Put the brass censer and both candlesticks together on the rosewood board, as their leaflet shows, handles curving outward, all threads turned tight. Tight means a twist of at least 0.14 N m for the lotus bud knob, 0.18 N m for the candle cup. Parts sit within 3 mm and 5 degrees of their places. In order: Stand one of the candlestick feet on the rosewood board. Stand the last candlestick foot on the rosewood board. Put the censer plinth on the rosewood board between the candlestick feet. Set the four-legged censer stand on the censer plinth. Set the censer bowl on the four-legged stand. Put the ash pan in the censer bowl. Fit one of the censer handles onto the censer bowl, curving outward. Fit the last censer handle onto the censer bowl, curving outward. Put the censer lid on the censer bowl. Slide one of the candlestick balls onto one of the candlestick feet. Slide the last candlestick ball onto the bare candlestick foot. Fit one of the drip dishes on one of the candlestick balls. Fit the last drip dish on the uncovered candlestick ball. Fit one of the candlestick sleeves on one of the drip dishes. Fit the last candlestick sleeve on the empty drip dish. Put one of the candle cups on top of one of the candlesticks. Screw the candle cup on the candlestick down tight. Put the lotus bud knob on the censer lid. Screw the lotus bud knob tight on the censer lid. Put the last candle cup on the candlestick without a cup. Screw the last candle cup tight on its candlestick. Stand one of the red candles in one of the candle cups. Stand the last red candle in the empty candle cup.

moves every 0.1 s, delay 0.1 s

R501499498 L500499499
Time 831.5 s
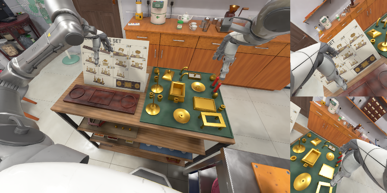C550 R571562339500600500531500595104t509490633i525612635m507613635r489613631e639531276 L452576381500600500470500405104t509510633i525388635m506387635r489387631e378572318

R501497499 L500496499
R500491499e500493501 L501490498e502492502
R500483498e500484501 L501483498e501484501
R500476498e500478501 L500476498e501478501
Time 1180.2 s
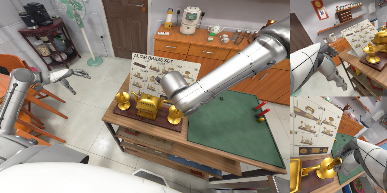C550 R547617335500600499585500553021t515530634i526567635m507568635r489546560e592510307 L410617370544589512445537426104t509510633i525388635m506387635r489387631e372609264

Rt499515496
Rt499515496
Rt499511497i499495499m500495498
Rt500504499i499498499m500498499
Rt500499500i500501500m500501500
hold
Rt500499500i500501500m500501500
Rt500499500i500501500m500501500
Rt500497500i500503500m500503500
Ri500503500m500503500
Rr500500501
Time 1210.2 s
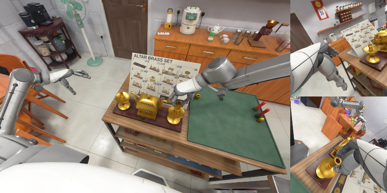C550 R547617336500600499400500505025t515529634i526572636m507569635r489543571e619511292 L410617370544589512445537426104t509510633i525388635m506387635r489387631e372609263

Rm500501500
R501500499t501513497i499495498m500497498r500501499
R501502499t502523493i498490497m499493496r500500497
R501502499500503500500t502521494r500500497
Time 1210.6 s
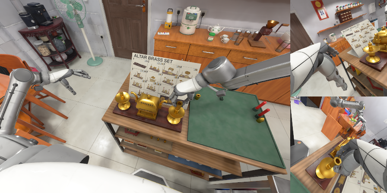C550 R547617336500600499400500505022t515530634i526571635m507566634r489544570e619511292 L410617370544589512445538426104t509510633i525388635m506387635r489387631e372609263

R501502498500519500500t502521494i498489497m500493497r500500497
R501501498500537499500t502523493i498487497m500492497r500500497
R502501497500546500500t502525492i498485496m500492497r500500497
R502500497501544500500t502526491r500501497
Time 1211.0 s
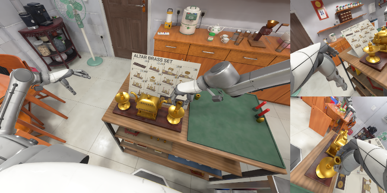C550 R547618336500600499408501540018t516532633i526570635m507564634r489543566e621510289 L410617370544589512445537426104t509510633i525388635m506387635r489387631e372609263

R502501497501528500500t502526491r500501497
R500501498501511500500t502525491r500501497
Rt502525491i497485495r500501497
R500501498t502525491
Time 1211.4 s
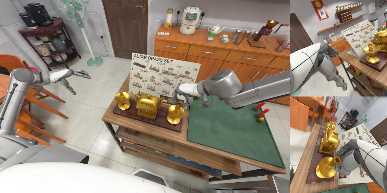C550 R547618336500600500427500568018t516533634i527570635m507564634r489545562e624510287 L410617370544589512445538426104t509510633i525388635m506387635r489387631e372609264

R500501498500500500500t502525491r500501499
Rt502525491r500502499
R500501498500504500500t502525491
R500501498500520500500t501525491
R500501498500534500500t501525491
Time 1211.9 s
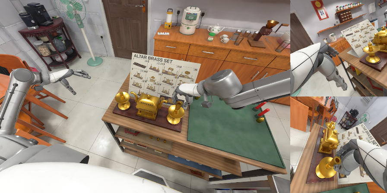C550 R547618336500600500428500569018t516533634i527570635m507564634r489547560e624510287 L410617370544589512445538426104t509510633i525388635m506387635r489387631e372609264

R501501497500526500500t501525491
Rt501525491
Rt501525491m500494497
R500502498500501500500t501525491
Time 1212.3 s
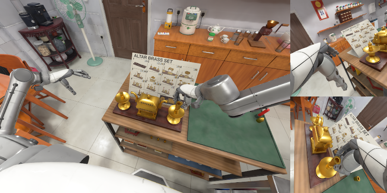C550 R548618336500600499453500588017t516533633i527570635m506563633r489547560e624512288 L410617370544589512445538426104t509510633i525388635m506387635r489387631e372609264

Rt501525491
R499501498t501525491
Rt501519494i497488496m500496498
Rt500506498i499496499m500498499
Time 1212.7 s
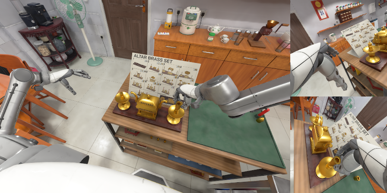C550 R548618336500600499454500589017t516533633i527570635m507563633r489547560e624512288 L410617370544589512445538426104t509510633i525388635m506387635r489387631e372609264

Rt500499500i500501500m500501500
hold
Ri500501500m500501500
Rt500501500i500501500m500501500
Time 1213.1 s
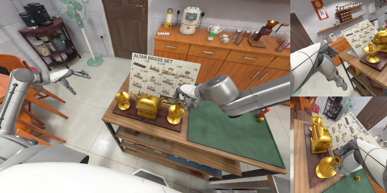C550 R548618336500600499454501589021t515530634i527571635m507564633r489547560e624512288 L410617370544589512445537426104t509510633i525388635m506387635r489387631e372609264

Rt500499500i500503500m500503500
Rt500497499i500503500m500504500
Rm500504500
Rm500502500
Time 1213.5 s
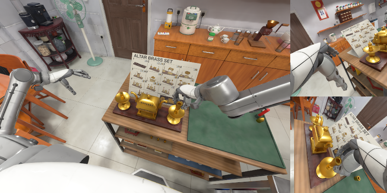C550 R547618335500600499454501589026t515528633i527574635m507568634r489547560e624512288 L410617370544589512445538426104t509510633i525388635m506387635r489387631e372609264

R501500499500498500500t500500501m500503501r500498504
R501500499500488500500i499500500m500504501r500497507
R500499500501474500500t500500501m500504501r500497507
R500499501501460500500r500499506
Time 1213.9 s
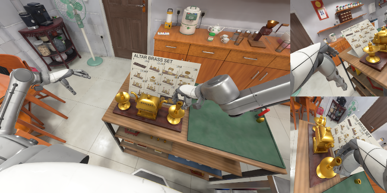C550 R547618336500600499444501583029t515527634i526574635m507572634r489544565e624512288 L410617370544589512445538426104t509510633i525388635m506387635r489387631e372609264

R500499500500451500500m500501501r500499504
R500499500499455501500
R500499500499465501500e491503510
R501499499500480500500r500500501
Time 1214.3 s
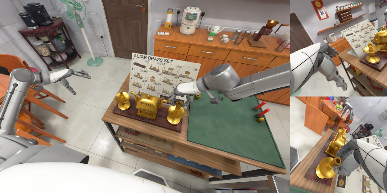C550 R546618336500600500406500533031t515527634i526574635m507574635r489543570e622510289 L410617370544589512445537426104t509510633i525388635m506387635r489387631e372609264

hold
hold
hold
hold
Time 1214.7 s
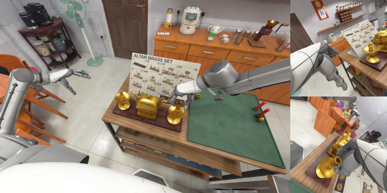C550 R547618336500600500402500522031t515527634i526574635m507574635r489543571e621511290 L410617370544589512445538426104t509510633i525388635m506387635r489387631e372609264

hold
hold
R501497498t500501500i500498500m500498500
R501495498t501505500i500495500m500495500
